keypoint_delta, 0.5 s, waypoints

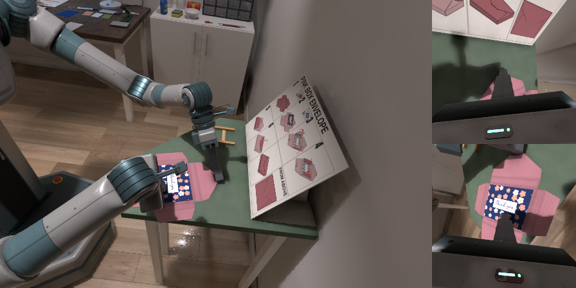R -90 589 410, 7 83 55, 28 52 -81, 0. L 83 589 460, 35 84 -42, 4 -46 -89, 0. Base. Camera 611, 9 70 71, 99 -12 0

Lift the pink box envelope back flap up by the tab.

R500505500500501499500501499 L491475498499498495498502503 B500500500
